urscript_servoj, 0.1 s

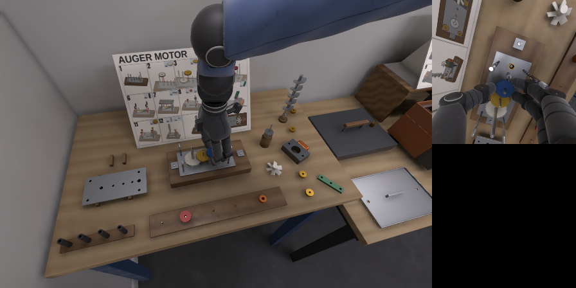R joints 107 21 -127 89 -60 16 -28, 852 -125 78, 1 0 -100, -100 -8 -1, 31, tips 0 -28 176, 15 26 177, -15 26 178. Torso joints 750. Base. Camera 530 34 588, 53 -28 -80, -42 -91 4
servoj([1.8692, 0.3740, -2.2136, 1.5526, -1.0414, 0.2761, -0.4816])
rq_move(203)
set_thumb([0.000, -0.028, 0.176])
set_index([0.015, 0.026, 0.177])
set_middle([-0.015, 0.026, 0.178])
set_torso([0.750])
set_base([0.000, 0.000, 0.0000])

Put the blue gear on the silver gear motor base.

rq_move(187)
set_thumb([0.000, -0.032, 0.176])
set_index([0.015, 0.031, 0.178])
set_middle([-0.015, 0.031, 0.178])
set_base([0.000, 0.000, -0.0002])
